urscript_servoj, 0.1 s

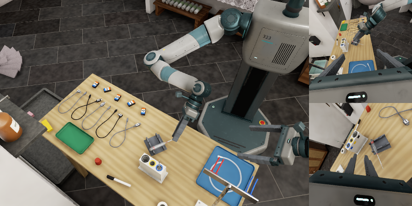R joints 51 50 -57 129 -154 97 137, 636 -302 140, 68 -18 -71, -72 -30 -62, 30. L joints 66 22 -40 91 98 -87 143, 632 -16 310, -9 -79 -61, -99 13 -1, 128. Torso joints 667. Camera 1141 -159 1133, -53 -26 -81, -41 91 -2
servoj([0.8831, 0.8714, -1.0033, 2.2483, -2.6950, 1.6858, 2.3896]) # right
rq_move(195) # right
servoj([1.1449, 0.3834, -0.6975, 1.5950, 1.7082, -1.5106, 2.5006]) # left
rq_move(0) # left
set_torso([0.667])

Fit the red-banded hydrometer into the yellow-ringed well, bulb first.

servoj([0.9636, 0.8260, -1.2023, 2.2777, -2.7408, 1.8557, 2.2138]) # right
